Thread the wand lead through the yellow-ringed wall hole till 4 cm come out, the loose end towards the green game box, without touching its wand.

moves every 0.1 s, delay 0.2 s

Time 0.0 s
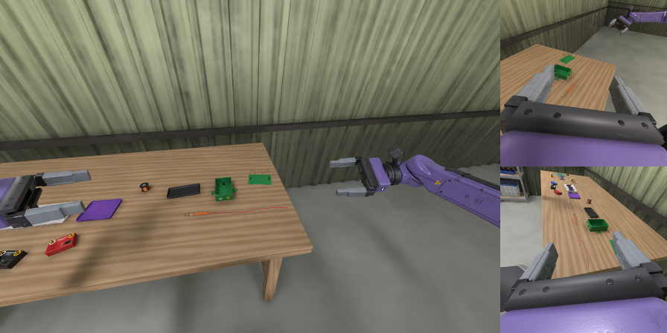C536 R566584353405525517508467594094e628561261 L406566321584519550549511414094e367589217

hold
R500500500501500499500
R500502501504498495500
R499507501509494489500
R498512503516488480500
R498518505522481472500e484477521
R496523507528473464500e477473529
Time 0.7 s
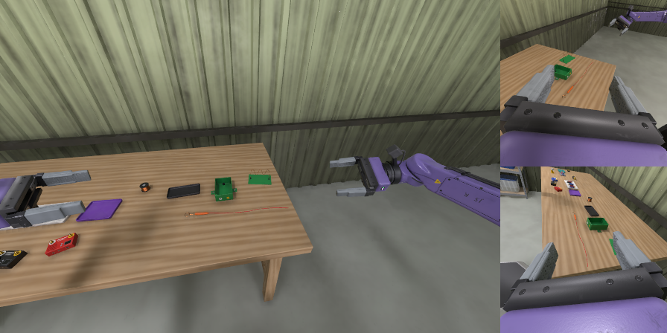C536 R566585354406530515502461592094e627558263 L406566321584519550549511414094e367589217

R495527510532464459500e469470537
R492529514534453455500e460470544
R488530518533443454500e450473551
R482531522531434454500e441479555
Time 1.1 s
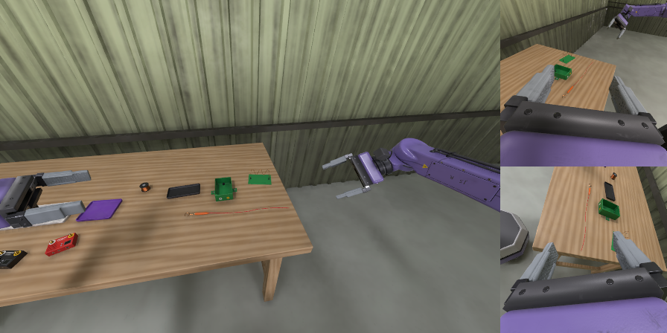C536 R565593356422562503457443570094e618549274 L406566321584519550549511414094e367589217

R474531525526426456500e433489557
R464530527521421459500e427499556
R454530527514419463500e423510553
R445529524508420467500e421518547
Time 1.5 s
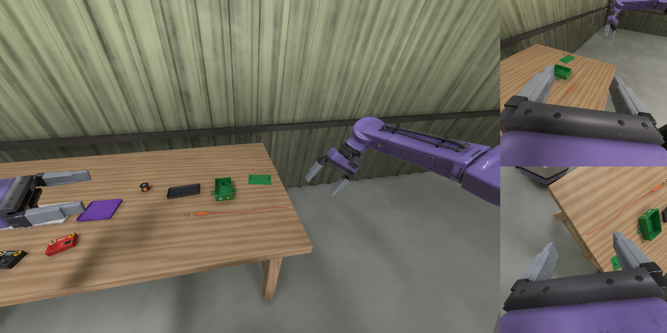C536 R560603363468594487406467497094e598544292 L406566321584519550549511414094e367589217

R438529520503423471500e423525539
R435528515499429475500e427529530
R436526509496437478500e434532522
R440523504495447482500e442530515
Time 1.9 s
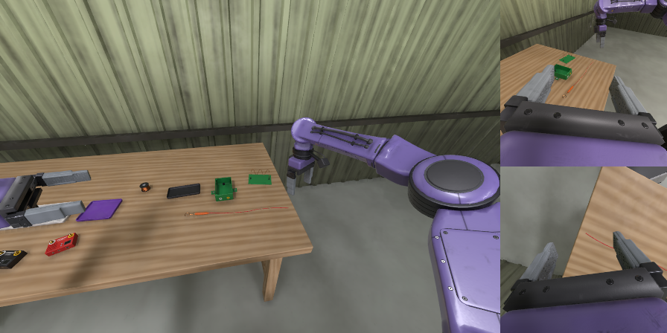C536 R542612371516598489439501421094e573551306 L406566321584519550549511414094e367589217

R448520500495457486500e453526509
R459516498496468490500e465520504
R473511497497479493500e477514502
R485506498498488496500
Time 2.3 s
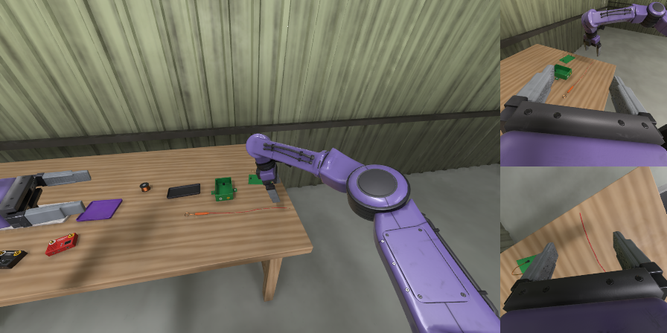C536 R524620372539592500494502400094e556560310 L406566321584519550549511414094e368589217

hold
hold
hold
R505509501500500501460
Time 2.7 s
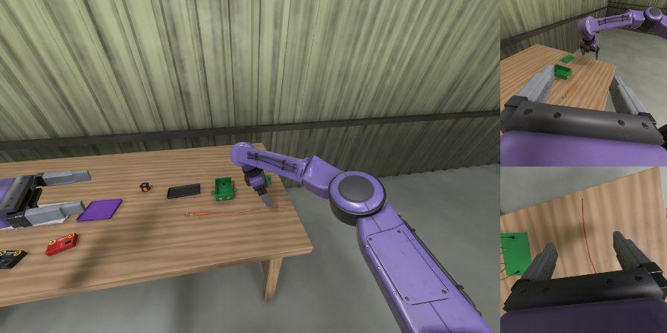C536 R518622372543590503509500400094e553562310 L406566321584519550549511414094e367589217

R510520501500501501460
R517534502500501500460
R520543502501501500460
R518544502501501500463
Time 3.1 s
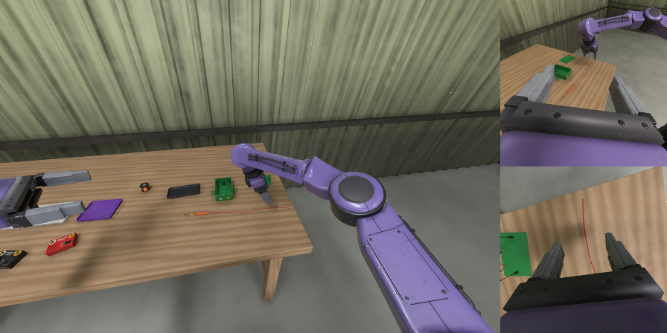C536 R520625372542591503508500400046e555564311 L406566321584519550549511414094e368589217

R513538501e511519503
R507528500
R503518500
R502510500
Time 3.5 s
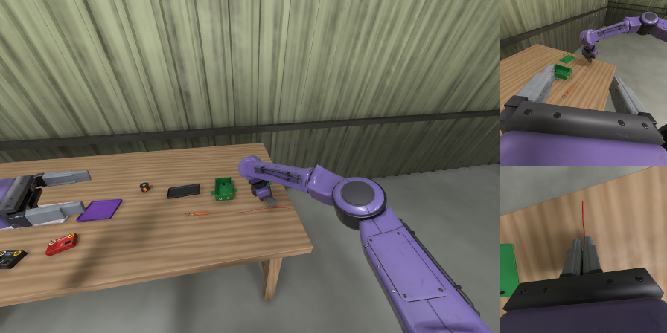C536 R525638372543590504507500400007e558569312 L406566321584519550549511414094e367589217

hold
hold
hold
R501502500
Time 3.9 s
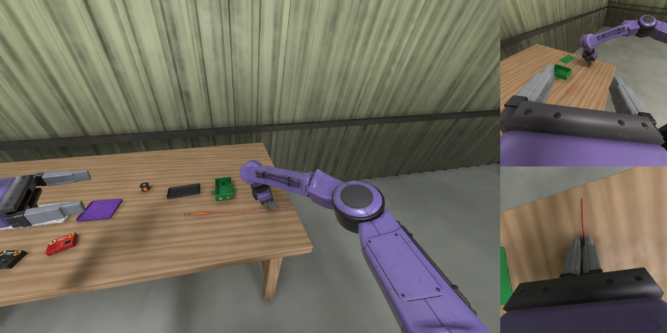C536 R526641373542590504507501400007e559570312 L406566321584519550549511414094e367589217

R501501500499500500497
hold
hold
hold
hold
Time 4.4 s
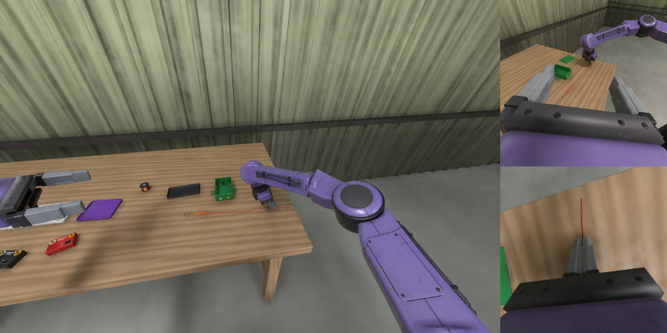C536 R526641373542591503507500400001e559570312 L406566321584519550549511414094e367589217

hold
R495493500500496499500
R487486499501492498500
R473483497501486497500
R460486494501482497500
R450491492501478498500e474499498
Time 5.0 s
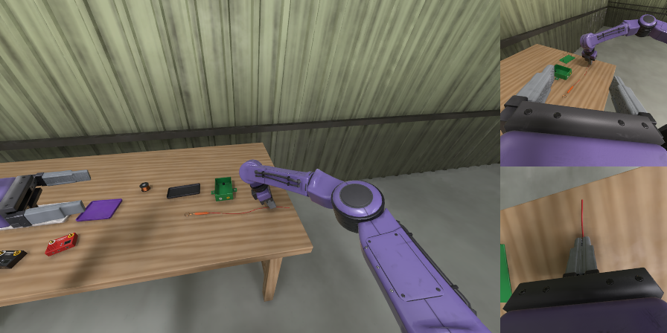C536 R523639372543590506512500401001e557568311 L406566321584519550549511414094e367589217

R445496492501476499500e473503497
R443499492500475499500e472506495
R443500492500474499500e470506494
R445499492501474499500e472505494
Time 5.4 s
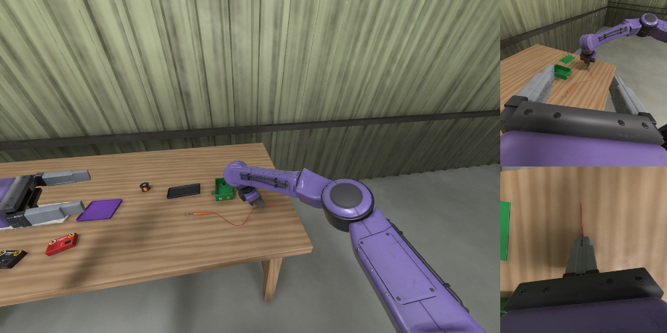C536 R508636370543589517536501407001e548569310 L406566321584519550549511414094e367589217

R450499492501474499500e478504494
R461500492501474500500
R472500493501474500500
R483500494501474500500
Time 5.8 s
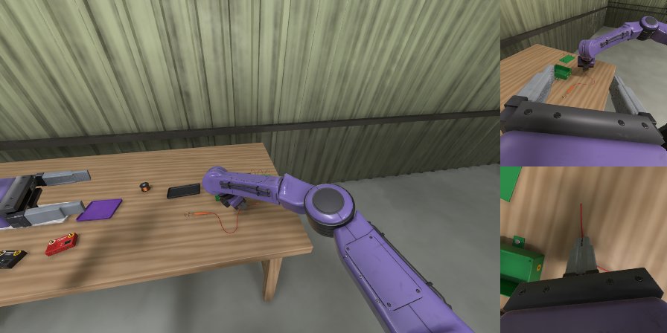C536 R491636368537588529561500421001e540570309 L406566321584519550549511414094e367589217

R489499494501475500500
R491500493501475500500e521498505
R492500493501475500500
R492500493501474500500
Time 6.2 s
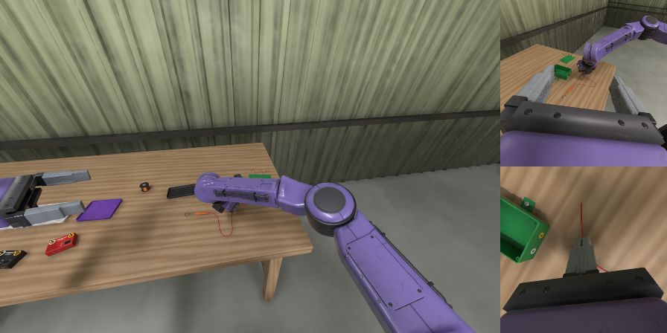C536 R484636366528588539581500441001e544568310 L406566321584519550549511414094e367589217

R492500493501474500500
R492499494501474500500
R493500495501475500500e522503503
R495500497501475500500e523505503
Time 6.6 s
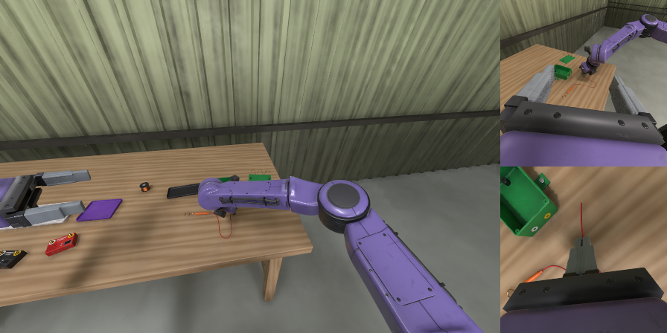C536 R482636363516587546594501467001e551568311 L406566321584519550549511414094e367589217

R496500498501475500500e523508503
R498500500501474500500e525507502
R499500502501474500500
R499499503501475500500
